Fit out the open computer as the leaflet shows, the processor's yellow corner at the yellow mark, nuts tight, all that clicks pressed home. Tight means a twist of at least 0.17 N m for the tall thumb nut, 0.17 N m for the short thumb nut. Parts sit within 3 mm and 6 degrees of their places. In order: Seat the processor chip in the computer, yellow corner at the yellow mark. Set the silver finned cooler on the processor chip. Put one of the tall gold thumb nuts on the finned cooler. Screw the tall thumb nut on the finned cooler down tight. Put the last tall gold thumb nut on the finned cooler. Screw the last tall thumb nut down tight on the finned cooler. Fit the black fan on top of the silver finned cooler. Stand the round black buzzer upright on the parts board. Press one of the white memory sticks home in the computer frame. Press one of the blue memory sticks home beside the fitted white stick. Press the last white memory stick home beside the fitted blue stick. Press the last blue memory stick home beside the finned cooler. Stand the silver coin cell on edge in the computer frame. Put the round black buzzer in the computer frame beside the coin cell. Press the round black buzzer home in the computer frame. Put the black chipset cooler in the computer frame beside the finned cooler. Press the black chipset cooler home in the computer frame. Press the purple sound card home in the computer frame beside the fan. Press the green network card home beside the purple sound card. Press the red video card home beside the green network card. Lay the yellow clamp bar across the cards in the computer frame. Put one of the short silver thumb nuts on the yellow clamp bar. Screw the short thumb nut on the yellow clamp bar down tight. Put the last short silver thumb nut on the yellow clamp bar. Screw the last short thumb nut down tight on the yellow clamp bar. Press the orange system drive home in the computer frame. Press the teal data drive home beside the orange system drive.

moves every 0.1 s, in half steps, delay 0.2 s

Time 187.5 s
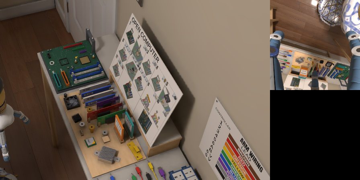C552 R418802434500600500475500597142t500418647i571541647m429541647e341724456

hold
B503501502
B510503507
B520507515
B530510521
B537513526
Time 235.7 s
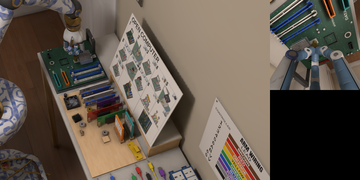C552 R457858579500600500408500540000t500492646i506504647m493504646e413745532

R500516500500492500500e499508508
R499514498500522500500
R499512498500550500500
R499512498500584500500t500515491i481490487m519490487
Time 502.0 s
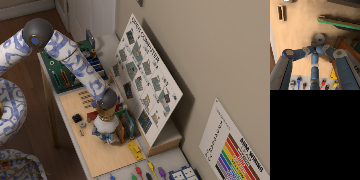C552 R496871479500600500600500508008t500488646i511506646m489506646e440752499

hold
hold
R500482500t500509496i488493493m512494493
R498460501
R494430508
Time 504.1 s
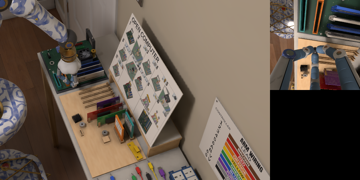C552 R453860543500600499600500508008t500488646i511506646m490506646e404736523

R434516594
R437516592
R443516584
R459516562
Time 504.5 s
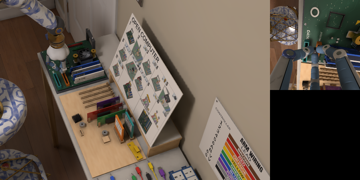C552 R439864564500600499600500508008t500488646i511506646m490506646e396739534

R475516538
R487514516
R497510505
hold
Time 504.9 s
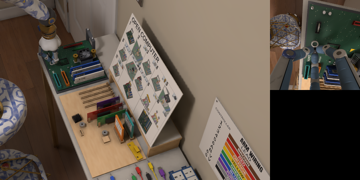C552 R431867575500600499600500508008t500488646i511506646m490506646e394742539

hold
hold
R499504498501500502500t500511494i485492491m514491492
R499510498t500518489i477487483m522486484
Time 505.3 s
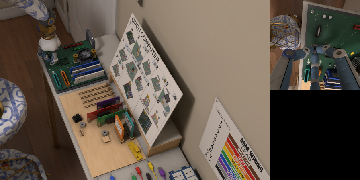C552 R431868576500600500600500508008t500488646i511506646m490506646e394743539

R500512500t500521487i474485480m525485481
R500512500
R500510500
R500506500
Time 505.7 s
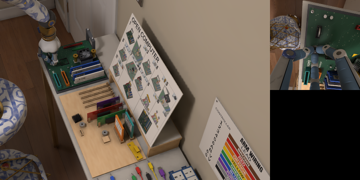C552 R431871576499600500600501508007t500489645i510506645m490505646e395744540

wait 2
R500502500t500511495i486492492m513492492
R500500500t500499500i499500500m501500500
R500500500i501500500m499500500
R500500500t500499500i501501500m499501500
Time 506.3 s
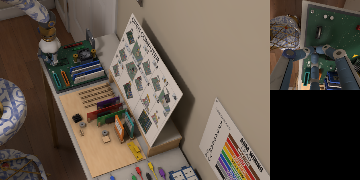C552 R431871576499600500600500508009t500488646i511506646m489506646e395744540

Rt500499499i501501499m499501499
Rt500498499i502501499m498501499
hold
Rt500498500
Ri501501501m498501501
Rt500498501i501501501
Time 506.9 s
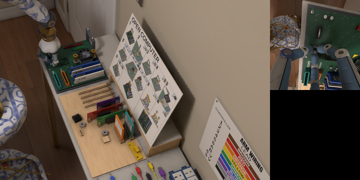C552 R431871576499600500600501508015t500485645i514508645m487507645e395744540

Ri502501501m498501501
Rt500498501m499501501
R500498500
R500492500
R500484500
R499480498
R499482498499500498500
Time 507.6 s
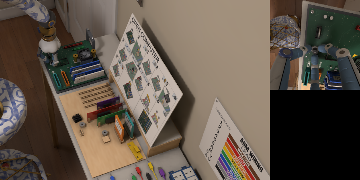C552 R431870576499600500600501508019t500483646i515509646m485509647e395743539

hold
hold
hold
Rt500504501i496498501m505498500
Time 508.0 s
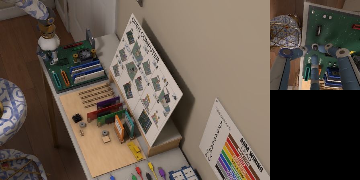C552 R431867576500600500600500508019t500482646i515509646m485509647e394742538

hold
Rt500504500i496498500m505497500
Rt500506500i495497500m505497500
Rt500506500i495497500m505497500
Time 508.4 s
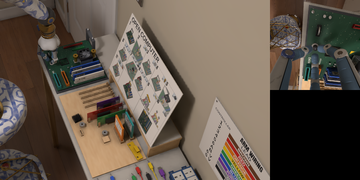C552 R431867576500600500600500508012t500486647i512507647m489507647e394742538

Ri495497500m505497500
Rt500506500i494497500m505497500
Rt500504498i494497497m505497497
R500502500t500516491i481489486m519489486
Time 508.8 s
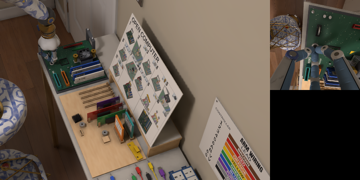C552 R431867576500600500600500508001t500492647i508504648m493504648e394742538

R500508500t500512494i486492491m514492491
R500514500t500505498i494497497m506496497
R500516500
R500518500t500504498i495497498m505497498
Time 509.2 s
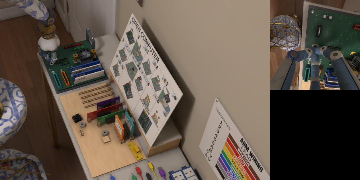C552 R431868576500600500600500508000t500493647i506503646m494503646e394742539

R500520500i496497498
R500522500
Rt500511494i489494493m512494493
Rt500524485i474486479m526486479
Rt500534474i463480462m537480462
R497520500t500534472i462479459m538479459
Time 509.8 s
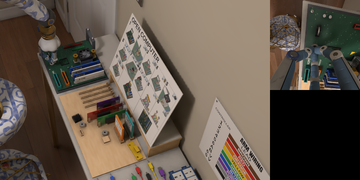C552 R431868576501600500600499508000t500493647i506502646m494502646e394743539

R497510500t500534473i462479460m538479460
R500494500
R508478485500492500500t500529478i466481467m534480467
R520462459502480499500t500509491i485492486m515491486
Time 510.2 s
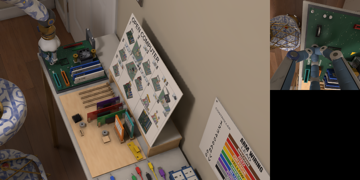C552 R431868576500600499600500508000t500495646i505503645m495503645e394742539

R532466430500466500500t500484499i511507499m488507499
R540486412500456500500t500480500i521513501m478513501
R545500403500450500500t500478502
R547502398497450500500
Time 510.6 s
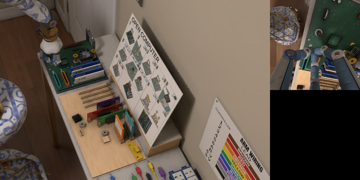C552 R437862563501600501595499530013t500484645i511506644m489506644e398736529

R547502398497450500500i507504501
R548504400498448501500
R548502400500448500500
R547502398499448498500e529496457
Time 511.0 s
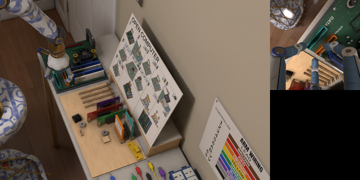C552 R447863541500600501578500563045t500470647i526515646m473515647e406734517

R546502400499448498500
R548504400497450500500
R547504401497452500500
R542502408499454498500
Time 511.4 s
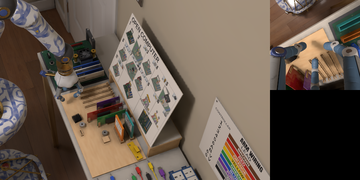C552 R457864519500600501549500587046t500469647i527516646m473516647e413733507

R534504426499462498500
R522510452499474498500
R512514477498486501500
R506512492
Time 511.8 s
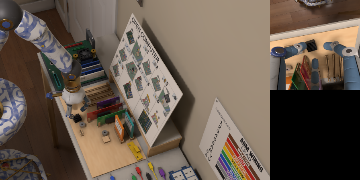C552 R464865504500600500523500597046t500469647i527516646m473516647e419735499

hold
R500502500499500498500
hold
hold
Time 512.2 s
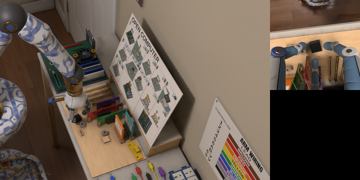C552 R465867503499600500521500598046t500469647i527516646m473516647e421736498

R499510498502500499500
R497522497
R500526497
R500522500
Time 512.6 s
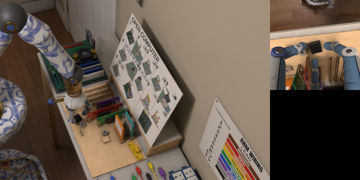C552 R464869502500600500521500598046t500469647i527516646m473516647e422737498

R500514500
R500508500
R500504500
hold
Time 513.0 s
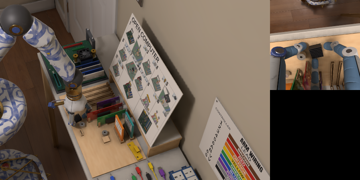C552 R465872502500600500521500598046t500469647i527516646m473516647e425739499

hold
Rt500503500i498499500m502499500
Rt500505500i496497500m504497500
Rt500505500
Rt500505500i496497500m504498500
Rt500504500i496498500m504498500
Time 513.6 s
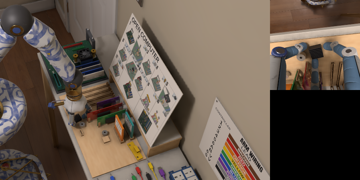C552 R464873502500600500521500598040t500473647i525514647m475514647e425739499

Rt500502499i498499499m502499499
Rt500506497i492496496m508495496
Rt500511495i486492493m515491493
Rt500513495i483490492m517490492
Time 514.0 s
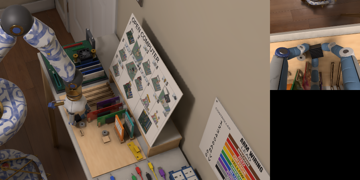C552 R465873502500600500521500598034t500476646i522512646m478513646e425739499

Rt500513495
Ri485491493
hold
hold
R500482500
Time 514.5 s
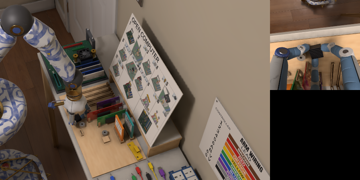C552 R465873502500600500521500598031t500477646i520512645m479512646e425739499

R498462507500504500500
R491444529500520500500
R483436557500536500500
R475454585501554502500
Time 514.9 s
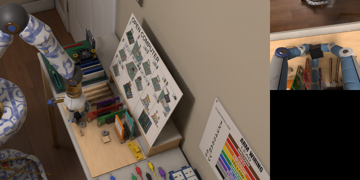C552 R464866505500600500527500596031t500477646i520512645m479512646e419735499

R470480603501566502500
R469496611500572503500
R468498615501574502500
R468500613500572500500
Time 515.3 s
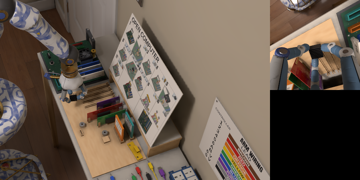C552 R458859525500600500566500575031t500477646i520511645m480512646e410733509

R468498613500574500500
R468498613501574502500
R468498613503574500500e468520564
R469498611503572500500m515490493
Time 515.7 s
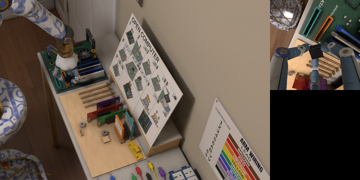C552 R451859550500600499595500530031t500477646i520511645m480512646e405735522

R469500611502570499500
R473516597500564500500
R477534581501554502500
R487542549503534500500
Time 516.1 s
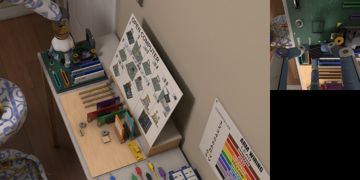C552 R445860572500600499598499480031t500477646i520511645m479512646e398742537

R494538521502514499500
R500526503
R501514502
R502506499
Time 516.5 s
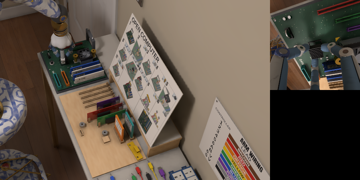C552 R443868579500600499594499465031t500477646i520511645m479512646e398747544

hold
Ri486490493m515489492
hold
hold
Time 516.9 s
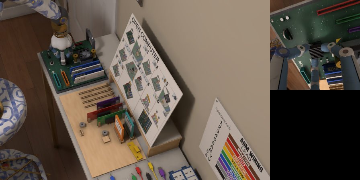C552 R443869579500600499594499465031t500477646i520511645m479512646e398748544

R499506498501498502500
R499512498
R500512497503498500500
R500508500
R500504500
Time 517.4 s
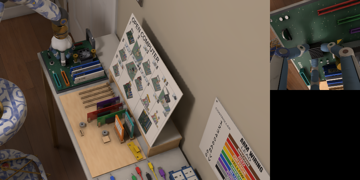C552 R443871579500600500594500466031t500477646i520511645m479511646e399748544

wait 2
R500500500t500507497i493495497m507494497
Rt500499500i499500500m501500500
R500500500i501500500m499500500
Rt500499500i501501500m499501500
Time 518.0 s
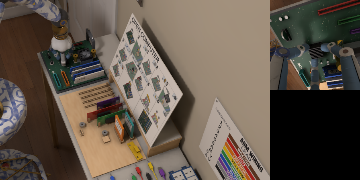C552 R443871579500600501594500466032t500476646i521511646m479512646e400748544

Rt500498500i502501500m498501500
R500500500t500497500i502501500m498501500
Rt500497500i503501500m497501500
Ri502501500m498501500
Rt500498500i502501500m498501500
Ri501501500
hold
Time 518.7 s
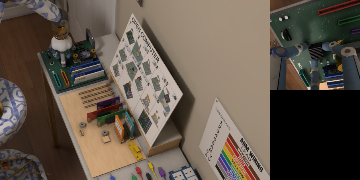C552 R443871579500600501594500466042t500471646i525514646m475514646e400748544

Ri501501501m499501501
hold
Rt500499500
R500498500
R500490500
R502482499
R503480497
R505482496497500500500
